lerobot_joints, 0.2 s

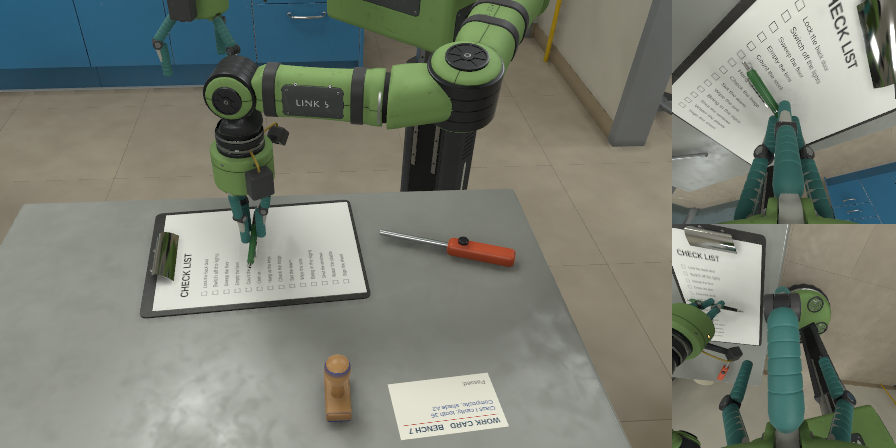R joints 104 26 -88 97 -76 97 -108, 457 -65 225, 0 0 -100, 0 -100 0, 102. L joints 77 23 -83 80 78 -90 99, 533 90 49, 0 0 -100, 69 -73 0, 15. Torso joints 708. Camera 964 651 635, -57 -52 -64, -67 74 0
{"right_j1.pos": 104.2, "right_j2.pos": 25.8, "right_j3.pos": -87.8, "right_j4.pos": 96.6, "right_j5.pos": -76.3, "right_j6.pos": 96.7, "right_j7.pos": -108.1, "right_grip.pos": 100, "left_j1.pos": 77.2, "left_j2.pos": 22.9, "left_j3.pos": -82.7, "left_j4.pos": 79.5, "left_j5.pos": 77.9, "left_j6.pos": -90.1, "left_j7.pos": 99.3, "left_grip.pos": 15, "t1.pos": 708.0}

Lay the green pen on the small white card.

{"right_j1.pos": 104.2, "right_j2.pos": 25.7, "right_j3.pos": -87.8, "right_j4.pos": 96.6, "right_j5.pos": -76.3, "right_j6.pos": 96.7, "right_j7.pos": -108.0, "right_grip.pos": 100, "left_j1.pos": 82.8, "left_j2.pos": 27.2, "left_j3.pos": -81.3, "left_j4.pos": 82.6, "left_j5.pos": 82.9, "left_j6.pos": -94.5, "left_j7.pos": 89.1, "left_grip.pos": 0, "t1.pos": 708.1}
